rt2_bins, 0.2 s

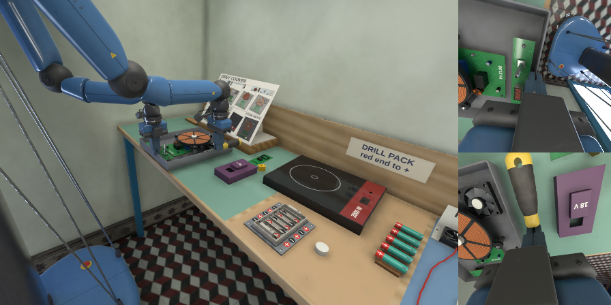R 600 -207 930, 3 0 -100, -2 -100 0, 5. L 401 -50 896, 1 0 -100, -100 0 -1, 3. Base. Camera 80 -840 1295, 61 67 -43, 76 -65 7

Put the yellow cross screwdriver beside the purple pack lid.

0 134 128 120 127 127 128 255 126 128 128 128 128 128 255 128 128 128
